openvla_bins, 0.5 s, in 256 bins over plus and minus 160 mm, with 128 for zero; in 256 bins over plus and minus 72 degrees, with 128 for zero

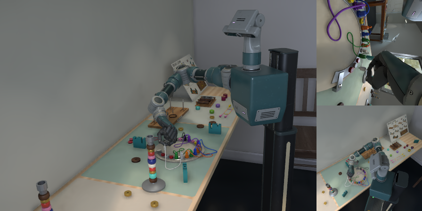R 29 183 1439, -30 86 -42, 89 10 -44, 0, tips 16 39 106, 19 49 108, 7 46 62, -10 43 55, -22 42 50. Base. Camera 699, -6 -95 -32

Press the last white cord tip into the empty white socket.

128 128 128 128 128 128 1 128 128 128 128 128 128 128 128 128 128 128 128 128 128 128 128 128 128
